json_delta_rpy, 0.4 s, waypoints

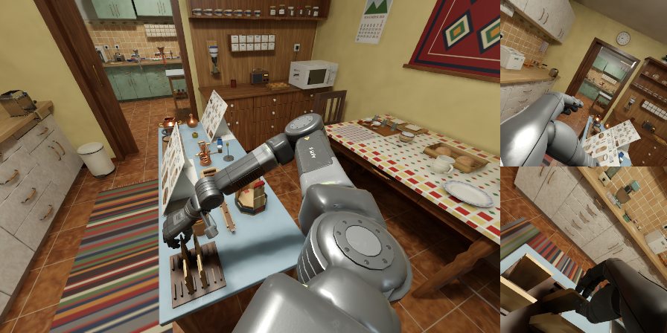R 416 -213 131, 14 -3 -99, 53 84 5, 8, tips 15 36 125, 24 59 125, 6 59 125, -10 40 66, -21 39 60. L 498 12 527, 22 -93 -28, -96 -14 -26, 96, tips 15 12 123, 21 -106 124, 4 -106 125, -13 -107 122, -28 -104 102. Base. Head -55 37. Camera 43 -72 687, 46 -65 -60, -81 -58 0

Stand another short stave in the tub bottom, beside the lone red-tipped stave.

{"right": {"position": {"x": -0.4, "y": -0.7, "z": -8.2}, "rotation": {"roll": 0.0, "pitch": 0.0, "yaw": 0.2}, "grip": 0.00, "thumb": {"thumb_x": 0.7, "thumb_y": 8.1, "thumb_z": -2.4}, "index": {"index_x": 0.0, "index_y": -5.0, "index_z": 0.0}, "middle": {"middle_x": 0.1, "middle_y": -4.0, "middle_z": -1.4}, "ring": {"ring_x": 0.0, "ring_y": -0.1, "ring_z": -0.1}, "little": {"little_x": 0.3, "little_y": 0.0, "little_z": 0.1}}, "left": {"position": {"x": -0.1, "y": -0.1, "z": 0.0}, "rotation": {"roll": 0.1, "pitch": 0.0, "yaw": 0.0}}, "base": {"forward": 0.0, "left": -0.2, "turn_left": 0.0}, "head": {"pan": -0.1, "tilt": 0.1}}
